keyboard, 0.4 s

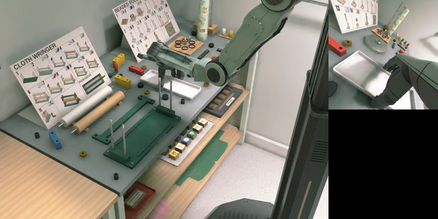R 18 1096 1616, 0 100 0, 55 0 83, 100, tips 20 -3 149, 27 116 150, 5 117 150, -16 117 145. Base. Camera 1119, 0 62 79, 100 0 0

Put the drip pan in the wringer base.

> x19 thumb -1 9 1 index 0 -4 0 middle 0 -2 0 ring 0 -3 0
